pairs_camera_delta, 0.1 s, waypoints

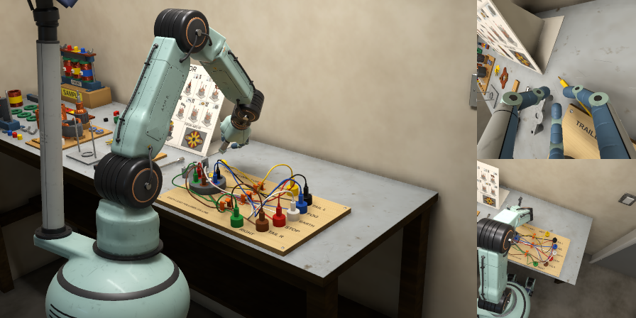R -35 -47 1951, -26 42 87, 44 85 -28, 25, tips 0 -20 146, 18 10 146, -18 10 147. Base. Camera 782, -5 -92 -38

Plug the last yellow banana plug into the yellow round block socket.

position x=-4 y=+32 z=+28 rotation rx=-1.6 ry=+3.2 rz=+6.7 grip=+1 thumb thumb_x=+0 thumb_y=+0 thumb_z=+0 index index_x=+1 index_y=+0 index_z=+0 middle middle_x=-1 middle_y=+1 middle_z=+0 | base forward=+0 left=+0 turn_left=+0.0
